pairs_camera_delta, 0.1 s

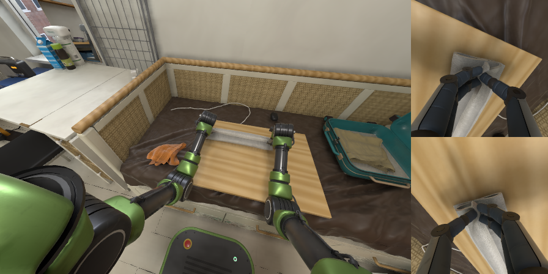R 410 31 861, 5 49 87, -53 75 -40, 0, tips 0 -12 145, 12 4 146, -12 4 147. L 26 -42 925, 7 49 87, -4 -87 50, 0, tips 0 9 144, 12 -3 146, -12 -3 146. Base. Head 14 48. Camera 719, 0 -67 -74

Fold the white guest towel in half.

R: position x=-3 y=-4 z=-18 rotation rx=-0.5 ry=+0.3 rz=+0.3 thumb thumb_x=+0 thumb_y=+29 thumb_z=-16 index index_x=+0 index_y=-22 index_z=-12 middle middle_x=+0 middle_y=-22 middle_z=-13 | L: position x=-3 y=-4 z=-18 rotation rx=-0.6 ry=-0.3 rz=-0.3 thumb thumb_x=+0 thumb_y=-26 thumb_z=-15 index index_x=+0 index_y=+22 index_z=-12 middle middle_x=+0 middle_y=+22 middle_z=-12 | base forward=+0 left=+0 turn_left=+0.0 | head pan=-0.1 tilt=+0.0
